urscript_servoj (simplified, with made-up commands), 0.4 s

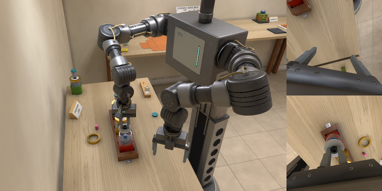R joints 93 -4 -111 88 -69 4 -58, 479 12 1035, 0 0 -100, 87 -49 0, 21. L joints 111 44 -126 125 -64 1 -151, 429 312 1093, 0 0 -100, -68 73 0, 110. Torso joints 907. Base. Camera 858 825 1832, -42 -71 -57, -87 50 1
right: servoj([1.6280, -0.0629, -1.9404, 1.5427, -1.1973, 0.0685, -1.0171])
right: rq_move(207)
left: servoj([1.9413, 0.7679, -2.2062, 2.1781, -1.1193, 0.0126, -2.6337])
left: rq_move(0)
set_torso([0.907])
set_base([0.000, 0.000, 0.0000])

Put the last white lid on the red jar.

right: servoj([1.6191, -0.0636, -1.9485, 1.5391, -1.1866, 0.0620, -1.0178])
right: rq_move(218)
left: servoj([1.9414, 0.7701, -2.2066, 2.1783, -1.1189, 0.0122, -2.6356])
